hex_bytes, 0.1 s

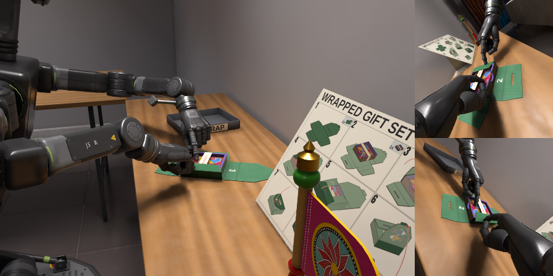R -83 428 829, 17 97 17, 72 -24 65, 0, tips 33 78 95, 27 109 122, 5 40 64, -10 38 59, -22 37 55. L -48 438 1020, 8 98 -19, -38 21 90, 0, tips 33 -78 95, 29 -110 121, 6 -40 64, -10 -38 58, -22 -37 55. Base. Camera 1211, -1 35 94, 100 2 0

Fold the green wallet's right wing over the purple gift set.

80280D7F180F7FB7E7FFF800800800800800800800800800800800800800800800800800800800800800FFF800800800800800800800800800800800800800800800800800800
